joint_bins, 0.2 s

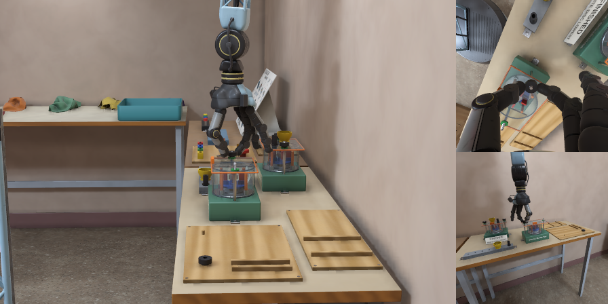R joints 5 68 2 116 25 -4 -42, 553 -28 147, 0 0 -100, 98 22 0, 21, tips 0 -25 176, 30 98 175, 0 19 177, -30 97 175. Torso joints 908. Camera 5 -1648 484, 31 93 -20, 95 -31 0

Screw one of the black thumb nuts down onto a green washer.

134 128 134 128 183 125 150 10 128 128 128 128 128 128 128 128 128 128 127 128 129
